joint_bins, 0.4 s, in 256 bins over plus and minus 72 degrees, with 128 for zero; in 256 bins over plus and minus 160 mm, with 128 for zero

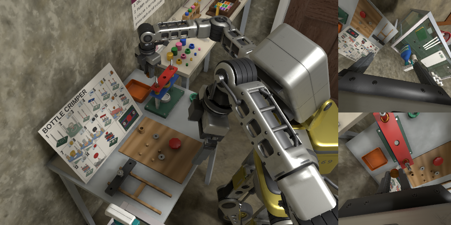R joints 80 71 -77 83 86 -93 -32, 451 -459 1006, 0 0 -100, -69 72 0, 23. L joints -19 147 73 101 136 -97 64, 316 119 1349, 29 -1 -96, 0 100 -1, 110. Torso joints 464. Base. Camera 386 533 1953, -1 -63 -78, -100 3 0

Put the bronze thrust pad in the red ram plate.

121 149 129 145 131 134 125 30 128 128 128 128 128 128 128 255 128 128 128 128
